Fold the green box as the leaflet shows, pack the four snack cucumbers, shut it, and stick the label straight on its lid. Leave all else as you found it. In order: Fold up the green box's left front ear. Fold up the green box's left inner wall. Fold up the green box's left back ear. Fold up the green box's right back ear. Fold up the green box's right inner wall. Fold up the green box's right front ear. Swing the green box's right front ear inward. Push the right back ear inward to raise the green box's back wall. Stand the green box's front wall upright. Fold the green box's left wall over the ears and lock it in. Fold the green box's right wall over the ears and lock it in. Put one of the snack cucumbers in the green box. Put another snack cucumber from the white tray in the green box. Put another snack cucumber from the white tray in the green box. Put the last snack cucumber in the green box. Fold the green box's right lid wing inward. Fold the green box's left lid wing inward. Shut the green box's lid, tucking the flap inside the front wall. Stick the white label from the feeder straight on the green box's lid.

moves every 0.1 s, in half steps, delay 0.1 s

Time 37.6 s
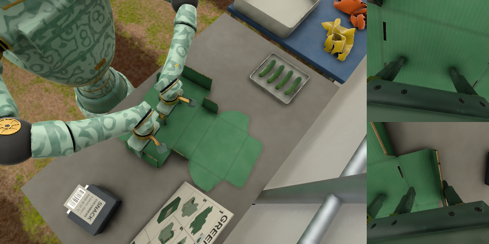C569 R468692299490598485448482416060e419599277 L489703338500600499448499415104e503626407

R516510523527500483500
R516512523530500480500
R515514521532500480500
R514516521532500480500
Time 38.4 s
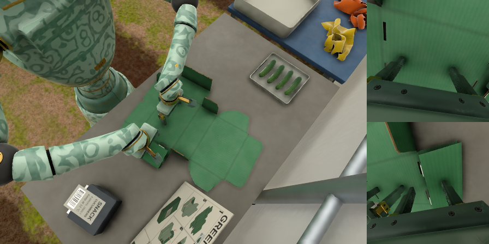C569 R473698307518594529451534420060e402615268 L489703338500600499448499415104e503626407

R500506498513500493500
R493476487511500493500e470492489
R483450473511500495500
R463452451497500503500
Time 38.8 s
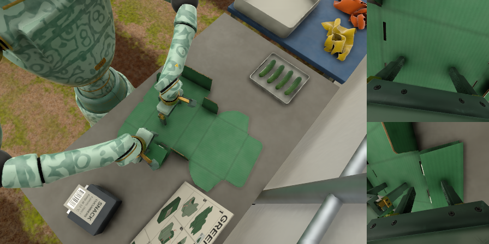C569 R471694304523590538453544424060e395615265 L489703338500600499448499415104e503626407

R445466444481500513500
R427478479479500515500
R411486522482500513500
R408492545484500512500
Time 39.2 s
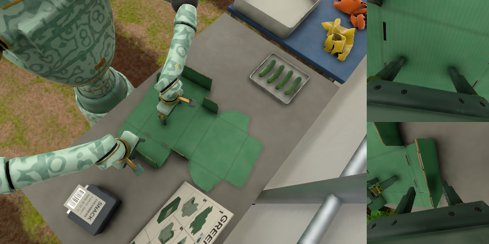C569 R456688300516595526450530419060e385607262 L489703338500600499448499415104e503626407

R418500551484500512500
R451520553477500516500e541484506
R482538554474500519500
R498528533481500513500
